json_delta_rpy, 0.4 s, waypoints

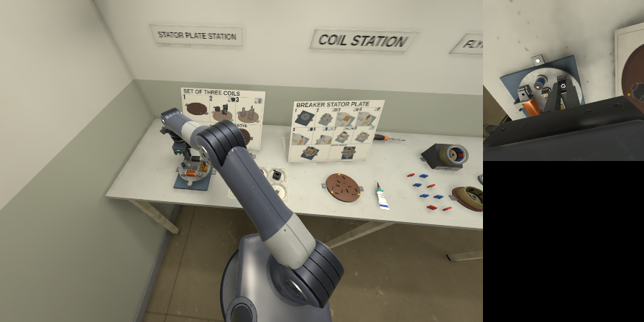R 488 472 913, -1 0 -100, 100 2 -1, 13. Base. Head 6 53. Camera 15 162 1531, 60 6 -80, 10 -100 0

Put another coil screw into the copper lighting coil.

{"arm": {"position": {"x": -0.3, "y": 0.4, "z": 1.9}, "rotation": {"roll": 0.0, "pitch": -0.2, "yaw": 0.0}, "grip": 0.21}, "base": {"forward": 0.0, "left": -0.2, "turn_left": 0.0}, "head": {"pan": -0.1, "tilt": 0.0}}
